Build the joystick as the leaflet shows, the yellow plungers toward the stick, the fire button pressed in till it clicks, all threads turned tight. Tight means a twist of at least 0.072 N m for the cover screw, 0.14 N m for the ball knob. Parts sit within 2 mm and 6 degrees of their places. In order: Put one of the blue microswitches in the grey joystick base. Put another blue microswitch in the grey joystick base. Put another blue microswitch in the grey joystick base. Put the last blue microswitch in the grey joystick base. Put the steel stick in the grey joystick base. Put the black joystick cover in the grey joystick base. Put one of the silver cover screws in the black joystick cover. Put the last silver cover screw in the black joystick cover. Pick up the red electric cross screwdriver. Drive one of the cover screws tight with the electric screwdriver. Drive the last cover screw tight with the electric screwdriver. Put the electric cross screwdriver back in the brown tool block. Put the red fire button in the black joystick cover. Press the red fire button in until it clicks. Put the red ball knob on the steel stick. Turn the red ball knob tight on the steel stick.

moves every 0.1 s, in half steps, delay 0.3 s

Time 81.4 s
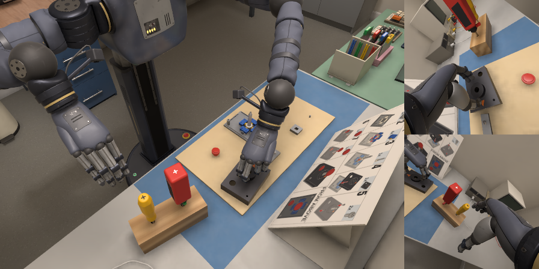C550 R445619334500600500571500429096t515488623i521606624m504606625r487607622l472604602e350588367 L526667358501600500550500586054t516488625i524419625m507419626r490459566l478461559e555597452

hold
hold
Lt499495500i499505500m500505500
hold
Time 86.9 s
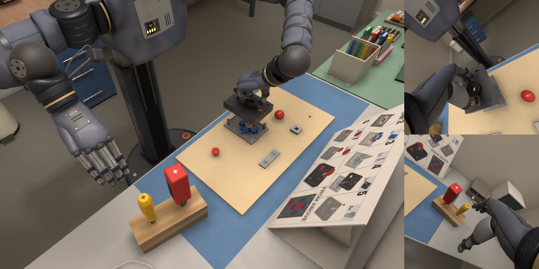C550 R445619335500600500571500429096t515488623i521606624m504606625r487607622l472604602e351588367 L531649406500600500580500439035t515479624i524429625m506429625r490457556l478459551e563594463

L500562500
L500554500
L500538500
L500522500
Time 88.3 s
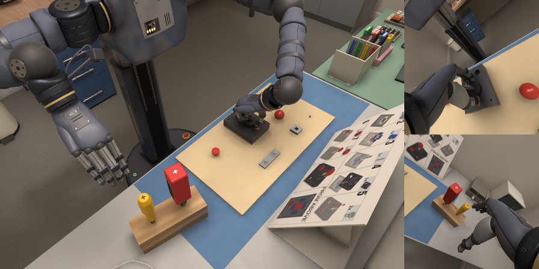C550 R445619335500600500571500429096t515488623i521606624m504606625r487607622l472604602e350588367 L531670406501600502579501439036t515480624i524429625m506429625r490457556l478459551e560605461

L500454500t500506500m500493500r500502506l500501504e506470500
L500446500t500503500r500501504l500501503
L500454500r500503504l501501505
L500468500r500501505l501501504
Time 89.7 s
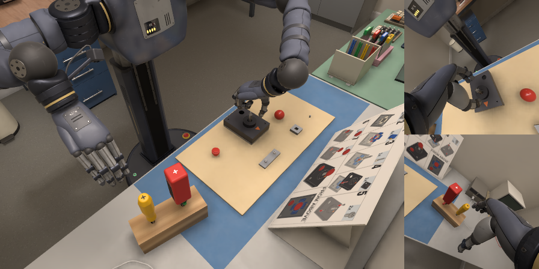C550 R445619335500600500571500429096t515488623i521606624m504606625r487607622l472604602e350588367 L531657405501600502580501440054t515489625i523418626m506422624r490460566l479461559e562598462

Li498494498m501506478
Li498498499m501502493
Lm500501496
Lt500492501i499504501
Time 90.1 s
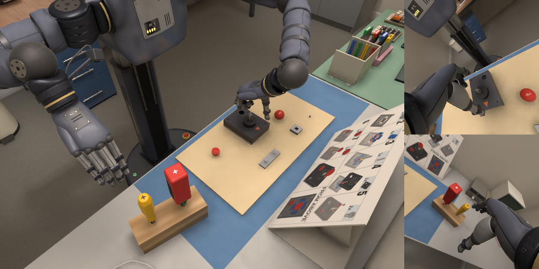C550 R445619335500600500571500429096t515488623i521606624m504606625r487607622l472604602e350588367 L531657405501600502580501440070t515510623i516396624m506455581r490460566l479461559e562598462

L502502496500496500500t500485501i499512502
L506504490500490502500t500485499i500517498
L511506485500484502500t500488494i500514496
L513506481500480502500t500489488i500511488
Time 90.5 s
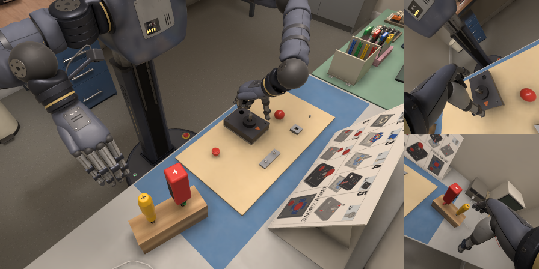C550 R445619335500600500571500429096t515488623i521606624m504606625r487607622l472604602e350588367 L531657405501600502580501440066t515508624i515397624m506456575r490460566l479461559e562598462

L515508477500478502500t501489484i501511484
L517508473500474502500t501490488i501510488
L517510471500472502500t501487493i501510494
L519510471500472504500i501510499e496502496
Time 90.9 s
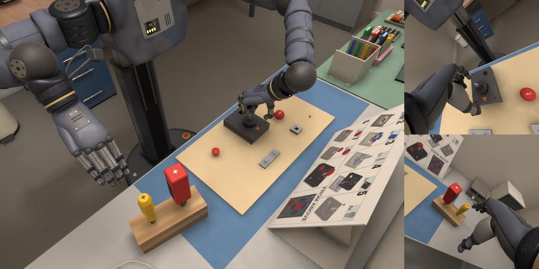C550 R445619335500600500571500429096t515488623i521606624m504606625r487607622l472604602e350588367 L533658402499600502587502451038t515490616i515417617m506456575r490460566l479461559e561600461

L520510469498472504500t501490499i501509499
L520510469498472502500t500499499i500502499m500500499
L517510471500472502500t500503500i501503500
L517510471500472502500t500497500i500504500
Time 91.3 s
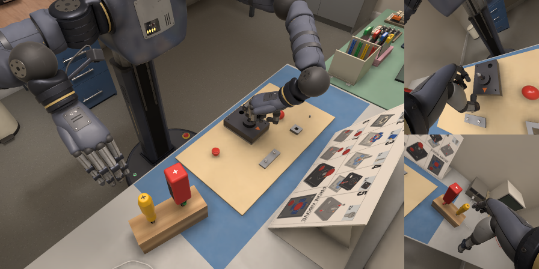C550 R445619335500600500571500429096t515488623i521606624m504606625r487607622l472604602e350588367 L538660395496600502596505471018t517476607i517430608m506456575r490460566l479461559e560601460

L519510471500472504500t500501500i501505499
L519510471500472504500t500499500i500502500m500500501
L517512473500472502500t501497500i500501500
L515516473498474502500t500496499i500504499m500500499
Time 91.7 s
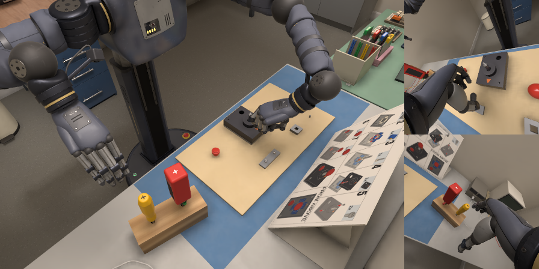C550 R445619335500600500571500429096t515488623i521606624m504606625r487607622l472604602e351588367 L542663388493600500599507492014t517475607i517434608m506457574r490460566l479461559e559603458

L515520477498476502500t501498500i500501500m500499500
L513522479500480502500t500498499i500503499m500500499
L511524483500484502500t501499501i500498501m500500501
L507526488500488502500t500499500
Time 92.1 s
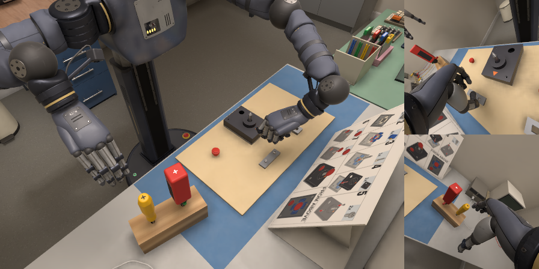C550 R445619335500600500571500429096t515488623i521606624m504606625r487607622l472604602e351588367 L546666382491600498599509513010t517472606i518437607m506457574r490460566l479461559e557606457

L504526492500492500500
L502524494
L502524498498498500500e492506494
L502522500
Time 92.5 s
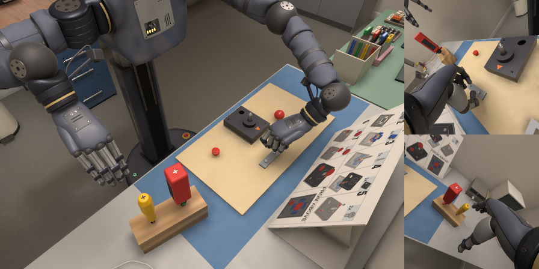C550 R445619334500600500571500429096t515488623i521606624m504606625r487607622l472604602e351589367 L548672379490599498596511524009t518470606i518436608m506457574r490460566l479461559e555610455

L500518500
L500516500
L500508500
hold
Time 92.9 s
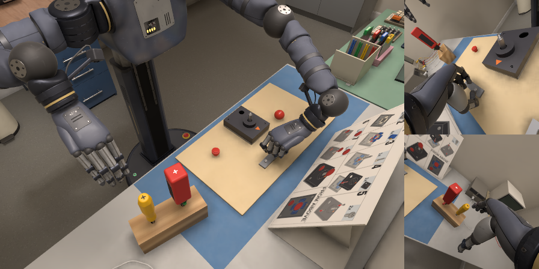C550 R445619334500600500571500429096t515488623i521606624m504606625r487607622l472604602e350588368 L548677378490599497596511526009t518470606i518436608m506457574r490460566l479461559e553612453

hold
L498512500
L496522498502500498500
L496518498
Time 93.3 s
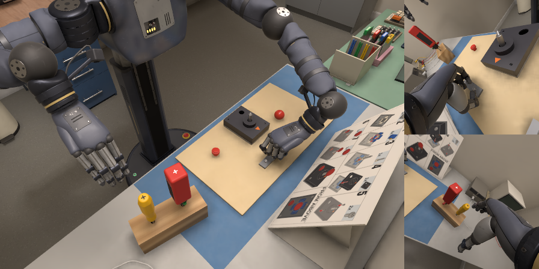C550 R445619334500600500571500429096t515488623i521606624m504606625r487607622l472604602e350588368 L548678378490599497596511526009t518470606i518436608m506457574r490460566l479461559e552613453

hold
hold
Lt500500501
Lt500496501i500504500
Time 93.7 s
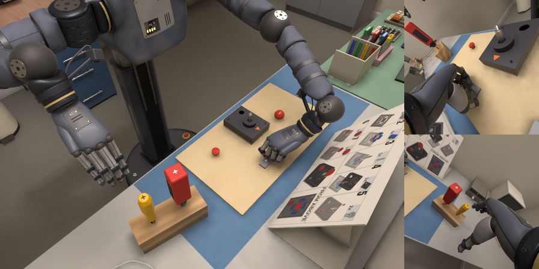C550 R445619334500600500571500429096t515488623i521606624m504606625r487607622l472604602e350588368 L547681378491600498596510526009t518470606i518436608m506457574r490460566l479461559e550614451

Li500505500
Li500505500
Lt500498500i501505500
Lt500498500i501506500
Li501506500
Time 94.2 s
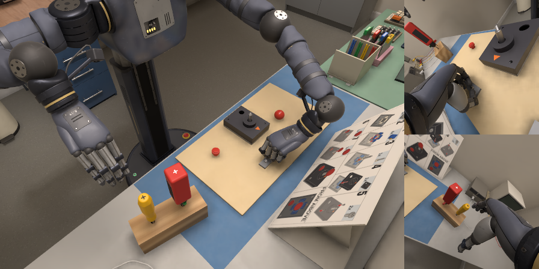C550 R445619335500600500571500429096t515488623i521606624m504606625r487607622l472604602e350588368 L547681378491600498596510526004t517467606i518439608m506457574r490460566l479461559e550614451

L500500500t500498500i500506499
Lt500501500i500501499m500500499
L500498500m500500498r500499498l500500499
L500488500m500500497l500500498
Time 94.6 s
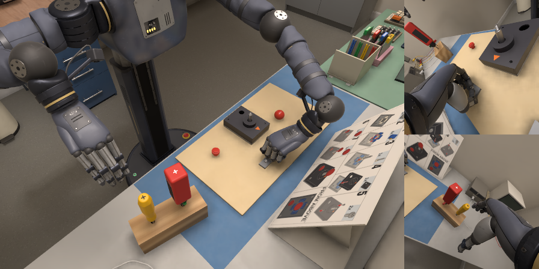C550 R445619335500600500571500429096t515488623i521606624m504606625r487607622l472604602e350588368 L547681378491600498596510526000t517465606i519444609m506457574r490460566l479461559e550614451

L502474500t500498499i500502499
L502458500r500500498
L500444502m500500499l500499499
L498434504e527462517
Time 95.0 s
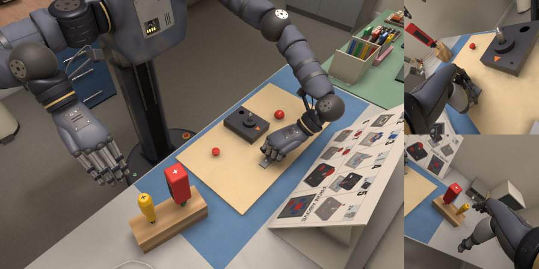C550 R445619334500600500571500429096t515488623i521606624m504606625r487607622l472604602e350588368 L547680377491600498596510526001t517467606i519445608m506457572r490459564l479461558e551614452

L494428508
L475436523
L456448542
L439470561
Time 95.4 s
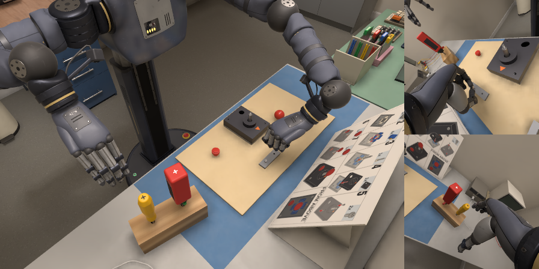C550 R445619335500600500571500429096t515488623i521606624m504606625r487607622l472604602e350588367 L547667378491600498596509526000t517466606i519445608m506457571r490460562l478460557e555608455

L428490571e537492570
L424500574e531490568
L424502572e523492557
L426508570
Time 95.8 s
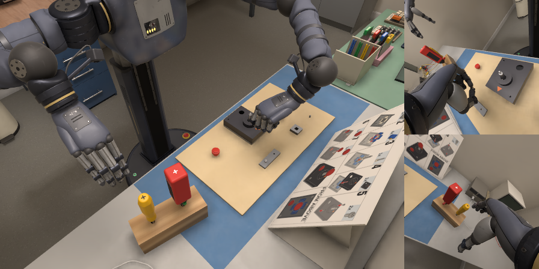C550 R445619335500600500571500429096t515488623i521606624m504606625r487607622l472604602e350588367 L536657388491600497596509526000t517466606i519445608m506457571r490460562l478460557e564603468

L431516565
L449540550
L468558530502500500500e499522510
L485558513e496522500
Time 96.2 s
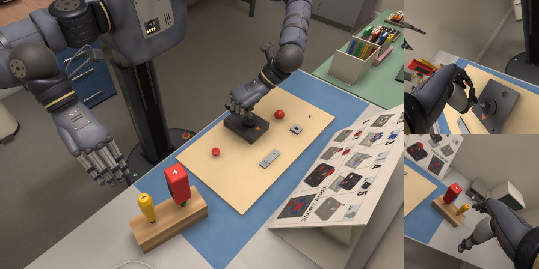C550 R445619334500600500571500429096t515488623i521606624m504606625r487607622l472604602e350588367 L520658404491600497596509526000t517466606i519445608m506457571r490460562l478460557e570601481

L496548504e494524496
L498528502e496516498
Le498506498
hold
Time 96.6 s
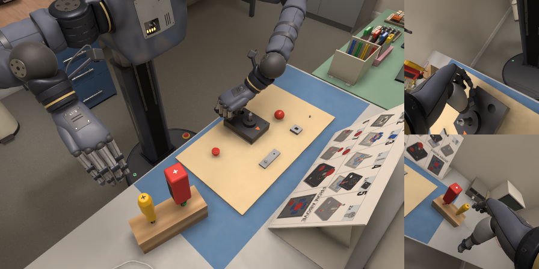C550 R445619334500600500571500429096t515488623i521606624m504606625r487607622l472604602e350588367 L513670409491600498596509526000t517466606i519445608m506457571r490460562l478460557e570606485

hold
L502498496
L504498496500500502500
L502500498
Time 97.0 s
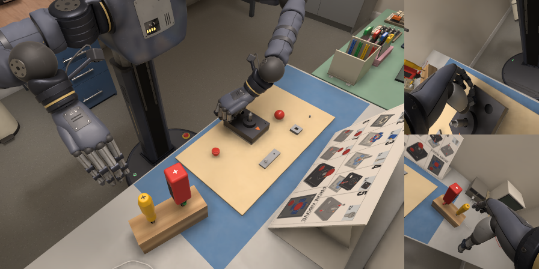C550 R445619335500600500571500429096t515488623i521606624m504606625r487607622l472604602e350588367 L513672410491600498596509526000t517466606i519445608m506457571r490460562l478460557e569608485

hold
hold
hold
L498502502
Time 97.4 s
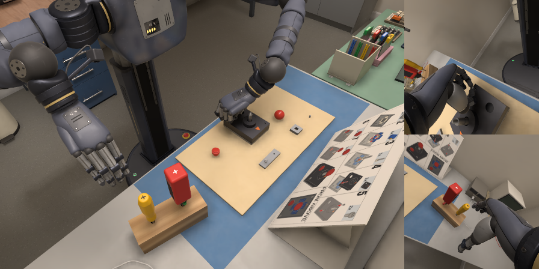C550 R445619335500600500571500429096t515488623i521606624m504606625r487607622l472604602e350588367 L514672409490600498596510526000t517466606i519445608m506457571r490460562l478460557e569608484

L498506502
L500508502
L500510502
L500508500
L500504500
hold
